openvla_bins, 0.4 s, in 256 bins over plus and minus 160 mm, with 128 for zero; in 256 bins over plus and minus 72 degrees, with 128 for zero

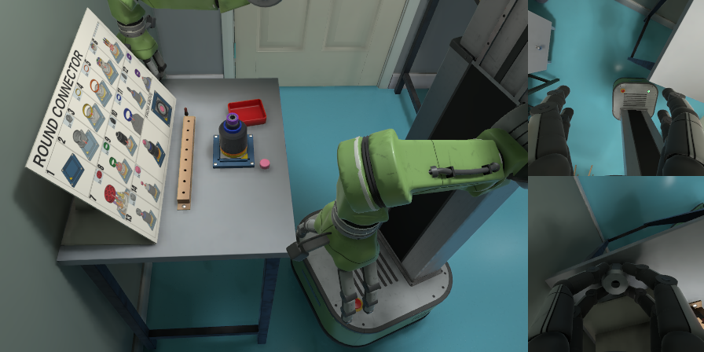R -307 -248 1058, -4 58 81, 96 25 -14, 16, tips 19 -16 146, 18 16 146, -18 17 145, -18 -18 146. L 108 142 636, -4 58 81, -40 -75 52, 126, tips 18 74 147, 18 -74 147, -18 -74 147, -18 74 147. Base. Camera 749, 4 -58 -81

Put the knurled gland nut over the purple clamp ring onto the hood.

160 100 97 130 102 92 4 128 128 128 128 128 128 128 128 128 128 128 128 128 128 128 128 128 128 255 128 128 128 128 128 128 128 128 128 128 128 128 128 128 128
